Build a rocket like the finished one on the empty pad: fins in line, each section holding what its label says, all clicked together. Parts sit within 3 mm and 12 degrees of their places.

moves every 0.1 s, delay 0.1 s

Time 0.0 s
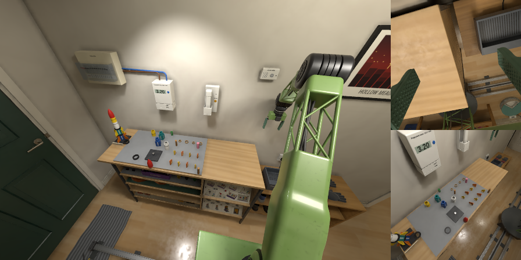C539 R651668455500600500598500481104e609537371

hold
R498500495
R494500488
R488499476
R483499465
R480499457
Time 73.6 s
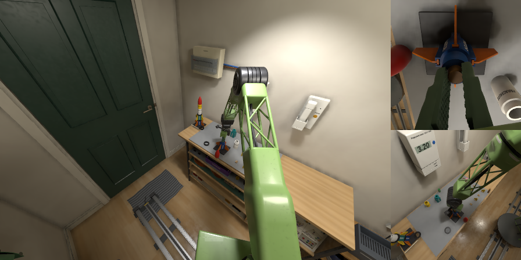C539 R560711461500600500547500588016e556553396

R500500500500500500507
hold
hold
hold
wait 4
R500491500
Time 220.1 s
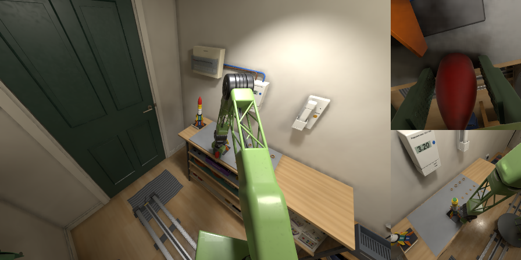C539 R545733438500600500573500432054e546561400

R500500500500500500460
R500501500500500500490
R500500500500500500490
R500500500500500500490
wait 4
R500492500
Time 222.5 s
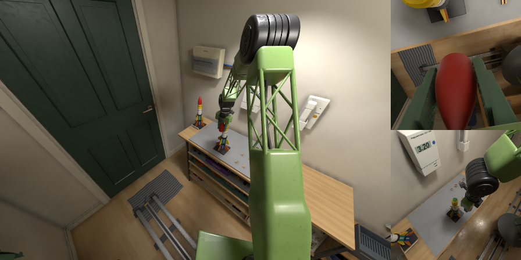C539 R547661441500600500574500432041e548512363

R512488519
R509492516
R512493520
R517494526
R516502524
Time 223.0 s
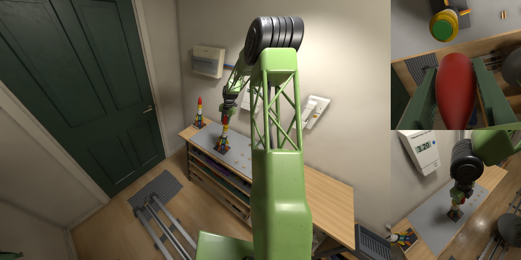C539 R554652452500600500574500432041e552514365

R511511517
R505517509
R502517503
R500510500
hold
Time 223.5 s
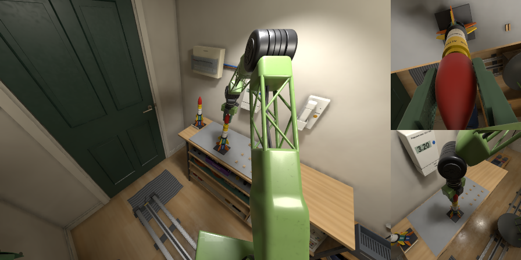C539 R560657461500600500573500432041e555521371

R500500500
hold
R500501500
R500503500
R500505500499500501500
R500505500
R501505500
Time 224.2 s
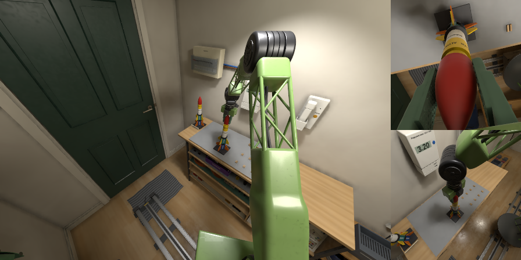C539 R560659461499600499573500432041e555522373

R500505499
R500506500
R500506500
R500505500
R500505500
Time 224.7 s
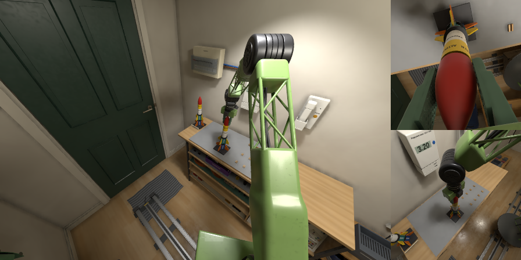C539 R560662461499600499573500432041e555524374

R500504500
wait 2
R500504501
R500506500
R500508500
R500509500
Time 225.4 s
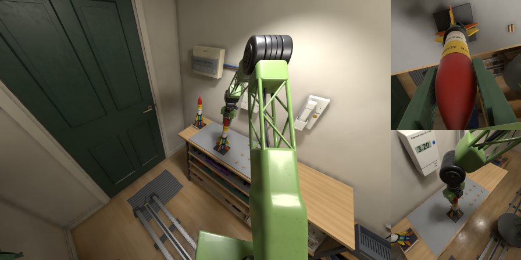C539 R560663461499600499573500432040e555524375

R500511500
R500511500
hold
hold
R500508500
R500505500
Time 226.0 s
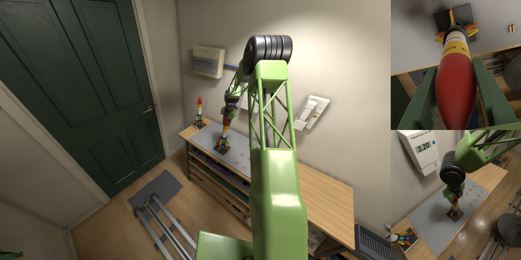C539 R560664461499600500573500432040e555524375

R500503500
R500500500
R500499500
R500497500
hold
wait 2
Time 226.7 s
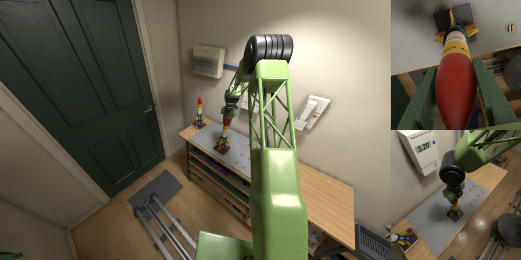C539 R560663461499600499573500432041e555524374

R500500500
R499502499
hold
R500501500500500500512
hold
hold
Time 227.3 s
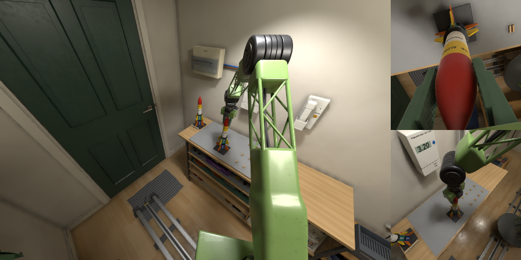C539 R560664461500600500573500432042e555524375

hold
hold
R500500500
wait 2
R500493500
R500484500
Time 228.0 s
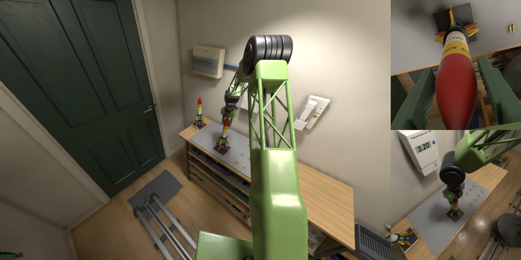C539 R560664461499600499573500432053e555524375

R500473499
R500466500
R500460500
R500458499500500500540
R500464493500500500540
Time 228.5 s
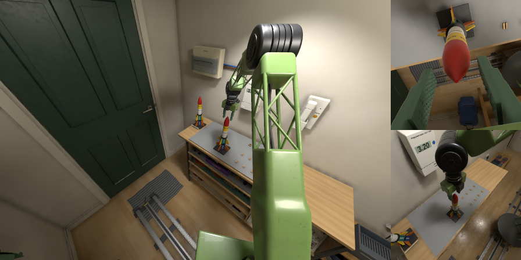C539 R560646461499600500573500432053e555517368

R499474484499500500540
R498481469499500500540
R497485455500500500531
R497488448
R498492452
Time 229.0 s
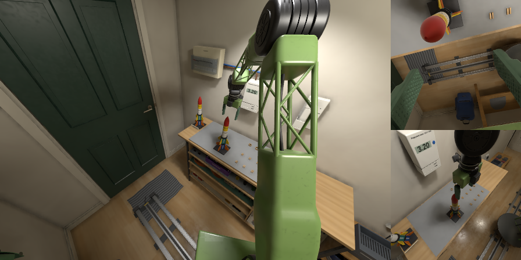C539 R559634446499600500573500432093e554505354

R498496464
R498497475
R499499488
hold
hold
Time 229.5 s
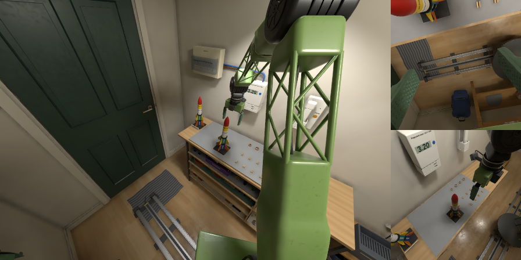C539 R558632431499600500573500432104e553496342

R500500500
hold
hold
hold
hold
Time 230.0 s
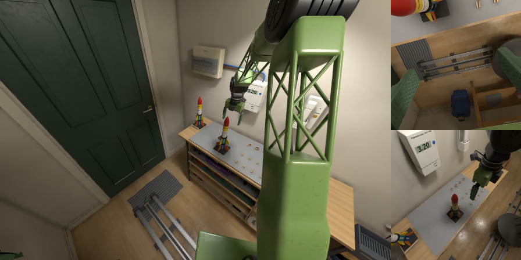C539 R558632431499600499573500432104e553496342

hold
hold
hold
hold
hold
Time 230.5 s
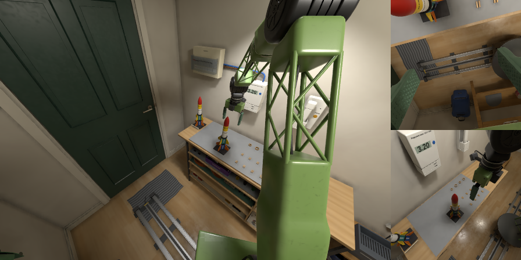C539 R558632431499600499573500432104e553496342

done
